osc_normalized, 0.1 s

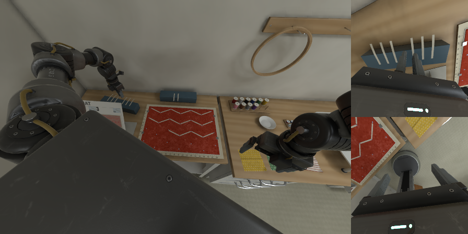R 354 -154 1108, 0 0 -100, 0 -100 0, 110. L 416 697 903, 0 -1 -100, -9 -100 1, 16. Base. Head 32 56. Camera 110 38 1522, 47 30 -83, 53 -85 0

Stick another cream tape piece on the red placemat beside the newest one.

[0.000, 0.000, 0.000, 0.000, 0.000, 0.000, -1.00, -0.026, 0.164, -0.016, 0.039, -0.033, 0.136, 0.71, 0.000, 0.000, 0.000, 0.000, 0.000]
